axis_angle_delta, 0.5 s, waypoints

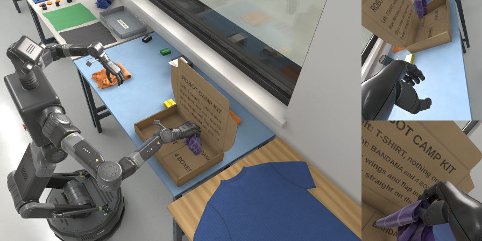R 579 -447 199, 51 0 -86, 86 -1 51, 0, tips 18 45 122, 24 59 126, 3 56 125, -13 51 121, -28 53 110. L 444 161 172, 0 0 -100, -50 86 0, 43, tips 14 -18 125, 21 -76 125, 4 -76 125, -13 -77 122, -27 -79 109. Base. Camera -55 -1234 1385, 39 55 -74, 82 -57 1

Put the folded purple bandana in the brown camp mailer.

right position: 5.3 -0.4 -3.8; rotation: 0.00 1.00 0.01 29.3; thumb: 0.1 2.5 -1.3; index: -0.4 -2.1 -0.9; middle: 0.1 -0.9 -0.4; ring: 0.0 0.0 0.0; little: 0.0 0.0 0.0
left position: 0.1 0.0 0.0; gripper: 4.4; thumb: 0.0 0.0 0.0; index: 0.0 0.0 0.0; middle: 0.0 -0.1 0.0; ring: 0.0 0.0 0.0; little: 0.0 0.0 0.0
base: 0.0 0.0 0.0
